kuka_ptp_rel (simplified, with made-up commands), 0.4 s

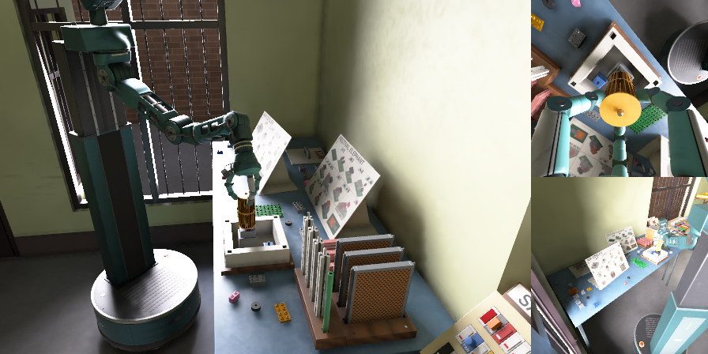R joints -6 56 57 -23 -79 -147, 697 18 978, 0 0 -100, -87 50 0, 52, tips 0 -33 152, 30 18 152, -29 17 152. Torso joints 667. Base. Camera 1382 -765 1565, -55 71 -44, 79 61 -1

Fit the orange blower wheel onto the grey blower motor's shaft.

PTP_REL {A1 0.02, A2 0.05, A3 -1.44, A4 -0.09, A5 1.25, A6 0.51}
GRIP(49.2)
SET_thumb({thumb_x 0.0, thumb_y -21.8, thumb_z 7.5})
SET_index({index_x 28.0, index_y 17.0, index_z 13.0})
SET_middle({middle_x -27.1, middle_y 10.0, middle_z 10.9})
